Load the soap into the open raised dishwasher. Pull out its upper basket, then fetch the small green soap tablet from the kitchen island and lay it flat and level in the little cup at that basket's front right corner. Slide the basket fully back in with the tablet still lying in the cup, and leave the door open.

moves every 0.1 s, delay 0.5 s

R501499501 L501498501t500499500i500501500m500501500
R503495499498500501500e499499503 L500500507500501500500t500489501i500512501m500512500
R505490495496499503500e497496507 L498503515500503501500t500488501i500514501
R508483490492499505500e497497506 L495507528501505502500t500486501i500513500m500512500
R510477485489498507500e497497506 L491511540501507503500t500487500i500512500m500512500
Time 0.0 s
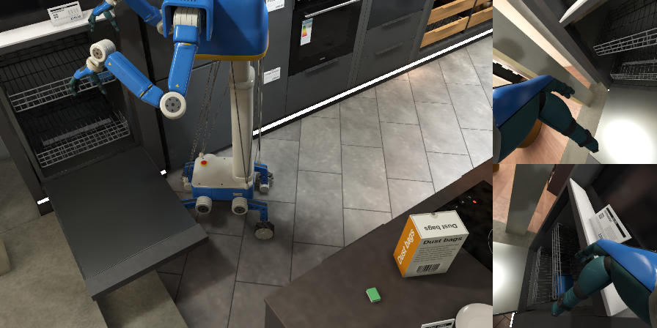C545 R335753722500600500400500504096t515488623i521606624m504606625e399765762 L341765615500600500600500496096t515512623i521394624m504394625e430758583

R513472481486498509500e498498501 L489514549501509503500t500488500i500512500m500512500
R513470479485498510500e499499498 L488515552501510503500t500488500i500512500m500512500
R514470478484498509500e498499500 L488515552501510503500t500496500i500505500m500506500
R514469477484497510500e498499497 L488516553501510503500t500497500i500504500m500505500
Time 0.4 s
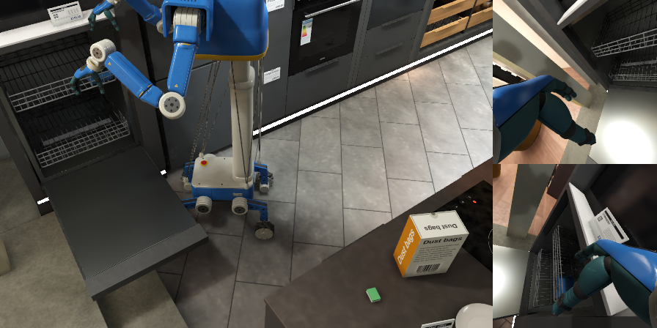C545 R336751720498600497400498503096t515488623i521606624m504606625e398764763 L340766619500600500600500494080t515501624i521407625m504405625e429758584

R514470479485497509500e498499499 L488516553502510503500t500497500m500504500
R513472480486498509500e498498501 L488515553502510504500
R511477484488498507500e499499501 L488515553502510504500t500497500i500503500
R508484489491499505500 L488515553502510504500t500491499i500506499m500503499
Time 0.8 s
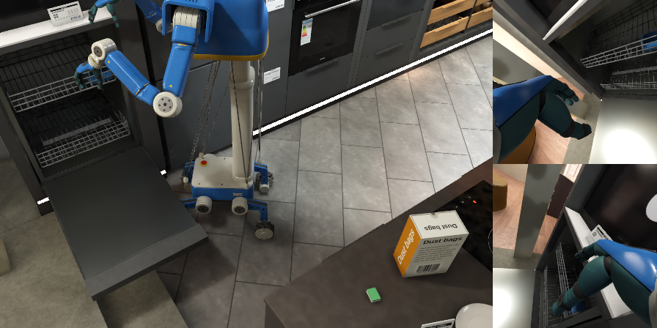C545 R340738710484596475401485502096t515488623i521606624m504606625e397763764 L334773641496600502598505480050t515486625i521422625m504420625e421763593

R505490494495499503500 L488516553502510503500t500499500i500499500m499500500
L488516552501509503500m500499500
L488516552501509503500
L488515552502510504500
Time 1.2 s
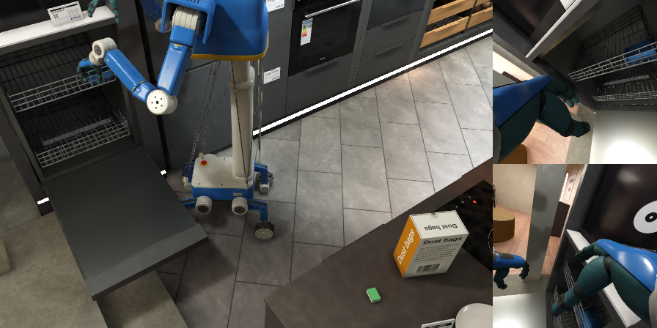C545 R344728701475588459403474503096t515488623i521606624m504606625e396762764 L329779659492600505594509468045t515484625i521424625m504423625e416766600

L488515552502510504500
L488515552502510504500
L488515552501510503500
L488516552502510503500
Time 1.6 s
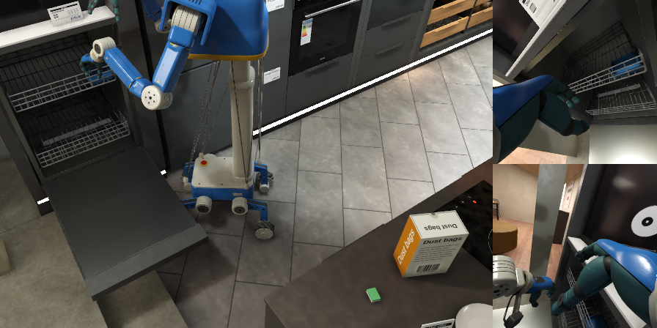C545 R345725699473584453404471504096t515488623i521606624m504606625e396763763 L324786680489599508589513456042t515481624i521424625m504424625e409769611

L488515551502509503500e477488527
L489515549502509503500e469480519
L490512541501508503500e471479516
L492509529501506502500e481485516
